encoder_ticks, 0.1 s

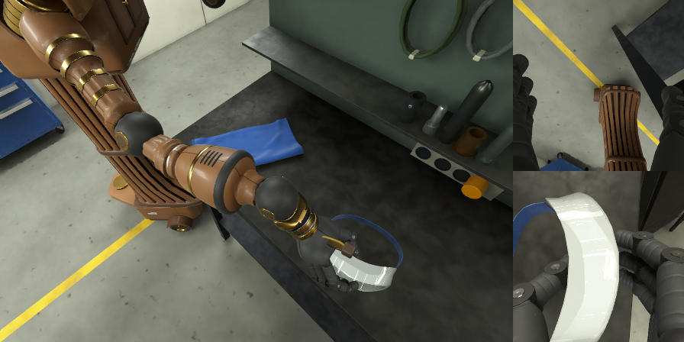R joints 47 40 44 -155 53 -81, 734 -713 98, 61 -33 -72, -56 -82 -10, 37, tips 0 -28 144, 23 22 147, 0 26 146, -23 25 147. L joints 53 0 62 0 -115 90, 700 237 112, 0 0 -100, 0 -100 0, 126, tips 0 76 145, 23 -74 147, 0 -74 147, -23 -74 147. Torso joints 835. Camera 591 -869 696, -7 56 -83, 100 2 -7
2582,2498,2546,288,2651,1130,37,0,-28,144,23,22,147,0,26,146,-23,25,147,2655,2048,2750,2048,738,3072,126,0,76,145,23,-74,147,0,-74,147,-23,-74,147,835

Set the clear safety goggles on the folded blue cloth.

2564,2508,2583,313,2675,1121,22,0,-17,141,23,14,145,0,22,145,-23,16,145,2655,2048,2750,2048,739,3072,126,0,76,145,23,-74,147,0,-74,147,-23,-74,147,835
